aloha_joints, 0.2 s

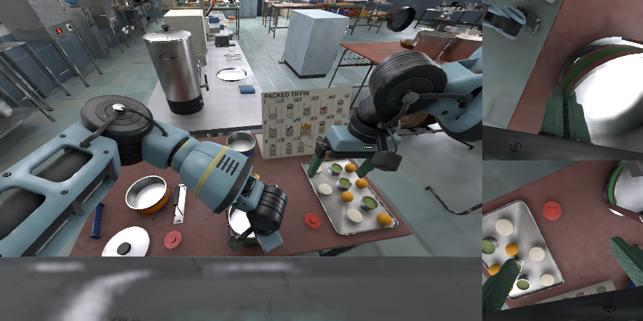R joints 132 54 -107 126 -74 86 -111, 366 -229 279, 0 0 -100, 0 100 0, 110. L joints 106 -2 -115 110 82 -66 46, 277 -56 68, 0 -1 -100, 93 38 0, 3. Torso joints 487. Base. Head 0 49. Camera 132 0 587, 66 0 -75, 0 -100 0
[1.854, -0.034, -2.006, 1.925, 1.434, -1.148, 0.798, 0.03, 2.307, 0.944, -1.862, 2.194, -1.287, 1.496, -1.944, 1.00, 0.487, 0.000, 0.000, 0.000, 0.000, 0.850]

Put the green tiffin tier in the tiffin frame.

[1.820, -0.046, -2.040, 1.901, 1.391, -1.129, 0.807, 0.00, 2.308, 0.945, -1.862, 2.194, -1.286, 1.496, -1.943, 1.00, 0.487, 0.000, 0.000, 0.000, 0.000, 0.848]
